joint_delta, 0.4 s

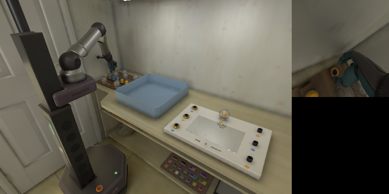R joints -21 68 24 69 -67 16 50, 623 393 57, 0 0 -100, 84 54 0, 46, tips 15 16 124, 24 77 125, 6 77 125, -9 40 66, -21 39 59. Torso joints 706. Base. Camera -314 -907 606, 64 58 -49, 65 -76 -5

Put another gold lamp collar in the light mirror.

R501498498504499497501501t500500500i500501500m500501500r500500499l500500500 B500500500
